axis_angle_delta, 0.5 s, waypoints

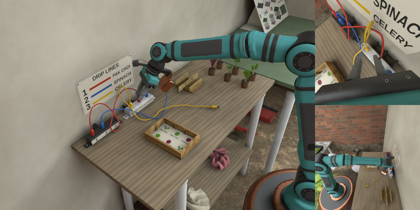R 752 399 99, 16 50 -85, 95 -30 0, 34. Camera -143 924 863, 64 -45 -63, -60 -80 -4

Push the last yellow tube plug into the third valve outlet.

position: -9.8 -13.9 1.2; rotation: -0.94 0.34 -0.09 34.4
